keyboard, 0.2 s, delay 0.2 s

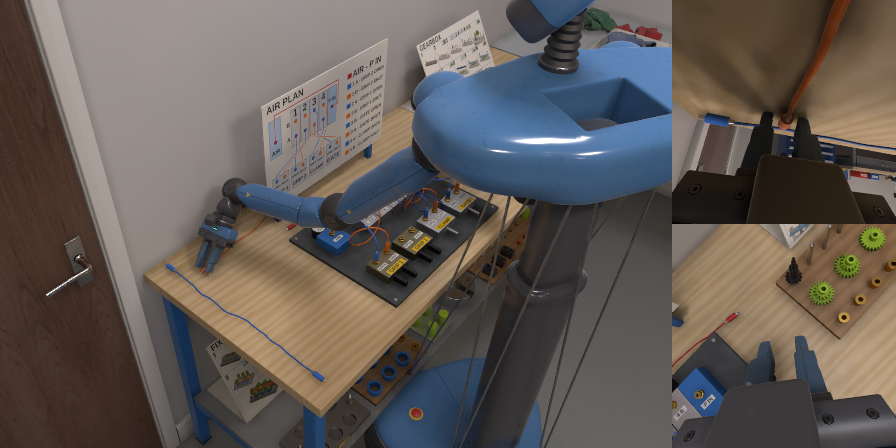R 428 1059 1731, -10 82 56, 98 -2 21, 24. L -341 1261 1247, -38 72 -59, 84 0 -54, 24. Base. Camera 1279, 1 66 75, 100 -2 0

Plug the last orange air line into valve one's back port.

L> s1 x24
